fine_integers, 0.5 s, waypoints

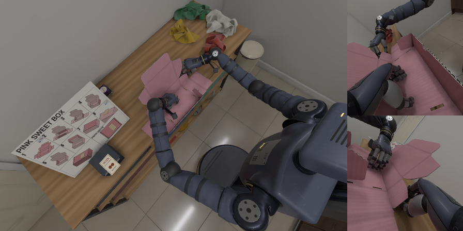R 682 -190 886, 30 43 -85, 48 71 52, 5, tips 15 37 124, 21 57 125, 4 57 125, -12 58 121, -28 60 109. L 597 19 877, 1 0 -100, -7 100 -1, 57, tips 14 -11 124, 21 -84 125, 4 -82 125, -12 -85 121, -27 -87 109. Base. Camera 311 287 1749, 26 -25 -93, -76 -65 -4
68209,-19038,88623,8407,27452,7688,474,1497,3716,12372,2102,5682,12509,416,5698,12494,-1244,5799,12147,-2784,6026,10924,59684,1932,87674,-1155,31266,-75,5697,1431,-1078,12365,2110,-8391,12491,370,-8159,12476,-1242,-8465,12143,-2741,-8695,10917,0,0,0

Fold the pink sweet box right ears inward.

63049,-19140,89046,8540,27970,6769,666,1505,3585,12418,2099,5762,12515,405,5779,12504,-1245,5880,12149,-2780,6021,10925,59701,2256,85870,-1204,31383,85,5842,1525,-1088,12469,2105,-8321,12520,361,-8279,12546,-1239,-8482,12144,-2731,-8695,10918,0,-2,-1
